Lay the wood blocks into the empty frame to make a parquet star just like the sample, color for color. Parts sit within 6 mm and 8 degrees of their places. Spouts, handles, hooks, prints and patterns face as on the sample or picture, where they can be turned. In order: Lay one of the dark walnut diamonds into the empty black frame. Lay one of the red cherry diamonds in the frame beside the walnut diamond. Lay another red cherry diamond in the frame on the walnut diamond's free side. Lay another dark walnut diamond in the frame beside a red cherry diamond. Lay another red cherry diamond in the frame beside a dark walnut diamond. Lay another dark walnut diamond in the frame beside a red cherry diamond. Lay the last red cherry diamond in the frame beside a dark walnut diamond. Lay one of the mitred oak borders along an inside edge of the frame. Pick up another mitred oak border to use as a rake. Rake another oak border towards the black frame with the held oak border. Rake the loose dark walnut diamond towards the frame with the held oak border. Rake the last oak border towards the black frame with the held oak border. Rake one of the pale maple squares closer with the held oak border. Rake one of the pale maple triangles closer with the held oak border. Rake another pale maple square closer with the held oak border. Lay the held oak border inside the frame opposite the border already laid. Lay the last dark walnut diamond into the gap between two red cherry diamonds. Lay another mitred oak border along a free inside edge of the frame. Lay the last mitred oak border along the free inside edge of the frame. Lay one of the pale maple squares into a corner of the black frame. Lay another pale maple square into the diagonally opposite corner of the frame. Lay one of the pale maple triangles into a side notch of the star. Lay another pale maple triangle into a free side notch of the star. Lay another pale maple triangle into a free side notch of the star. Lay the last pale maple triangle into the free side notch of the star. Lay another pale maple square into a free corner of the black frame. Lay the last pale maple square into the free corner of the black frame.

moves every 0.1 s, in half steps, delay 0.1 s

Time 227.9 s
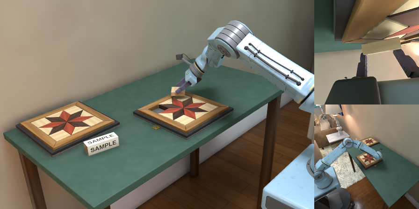C527 R512651595426567502499501400057e557580521

R427500413500430500500
R425502411498430499500
R435502422498436499500
R442506432500444500500
R458508450499460502500
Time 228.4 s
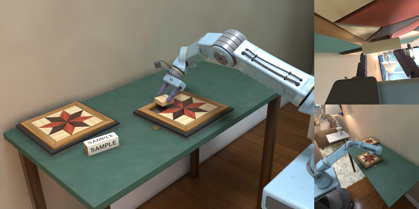C527 R493651572439567458558501418057e555588523

R474510469499476502500
R489508486500488500500
hold
R500500500
hold
hold
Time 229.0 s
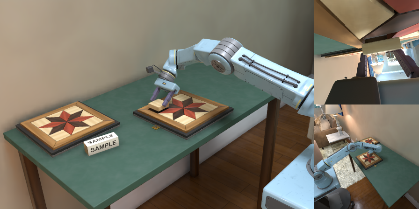C527 R488653566447567448570501429057e553595524

R498504499
R497508500
R497512500
R500512500
R500510500
R500508500
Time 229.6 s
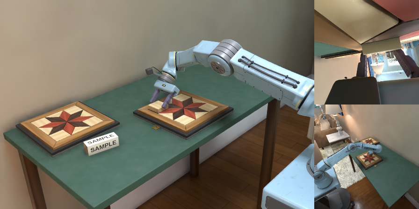C527 R487655566447567448570501429057e553596525

R500508500
R500510500
R500508500
hold
hold
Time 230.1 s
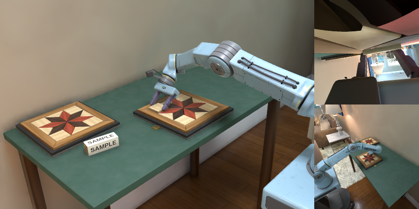C527 R487657566447567448570501429057e552598525

R500500500498498499510
R500500500498498499505
R500500500500500500500
hold
hold
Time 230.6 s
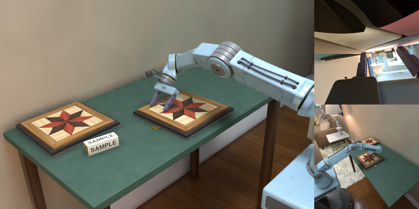C527 R487657566447567448571500429062e552598525

R499490502
R503478503503500500500
R519470502508496499500
R536466500514492498500
R564466500524484496500e507428469
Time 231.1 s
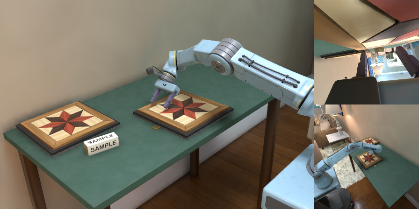C527 R489653566448569449571502430062e553594524

R591468499532478492510e511414460
R605468497536474490500e520406457
R615466498539470490500e526406455
R618466497537468489500e530412453
R619466499537468486500
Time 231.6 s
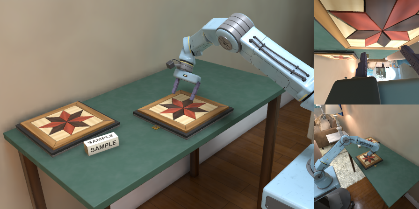C527 R517643566463586465586517452072e559566511

R619466499537466483500
R619466499533464481500
R618466500531462481500
R615466500529464480500
R607468499526468480500
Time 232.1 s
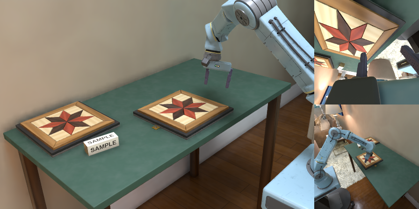C527 R546635565484597484598514484072e568550501

R591472499522472482500
R564482500516480487500e517476473
R540490501510486490500
R517496501
hold
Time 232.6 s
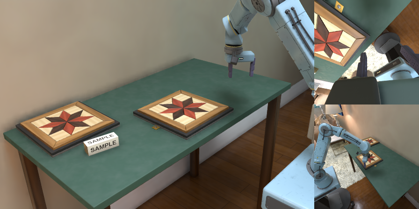C527 R567629565499600499600501508072e576541493

R500500500
hold
hold
hold
hold
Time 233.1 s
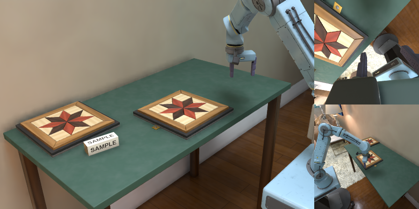C527 R568629565500600500600500508072e576541493

hold
hold
hold
hold
hold
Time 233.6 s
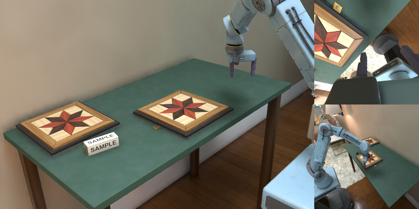C527 R568629565500600500600500508072e576541493

done
